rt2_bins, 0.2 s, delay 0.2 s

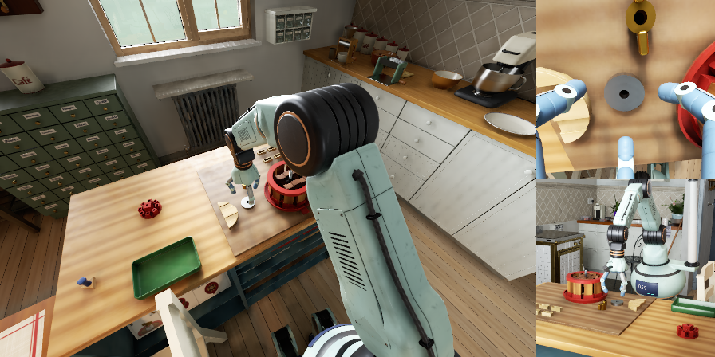R 521 104 74, 0 0 -100, -47 -88 0, 77, tips 0 -52 147, 39 22 146, -37 22 145. Base. Camera 50 184 664, 64 -22 -73, -33 -94 0

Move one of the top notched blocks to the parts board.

0 135 100 144 128 128 90 164 128 134 122 129 128 129 129 127 127 128 128 128
